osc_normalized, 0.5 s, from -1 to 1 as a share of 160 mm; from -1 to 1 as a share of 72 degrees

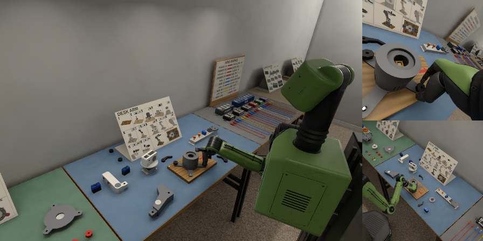R 424 -395 42, 0 0 -100, 44 -90 0, 16, tips 15 25 125, 17 67 126, 6 45 70, -10 42 62. Base. Camera 156 584 826, 36 -81 -46, -90 -43 6

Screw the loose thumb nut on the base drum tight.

[0.000, 0.000, 0.000, 0.000, 0.000, 0.000, 1.00, -0.020, 0.102, -0.004, 0.025, -0.102, -0.014, 0.000, 0.000, 0.000, 0.000, 0.000, 0.000, 0.000, 0.000, 0.000]
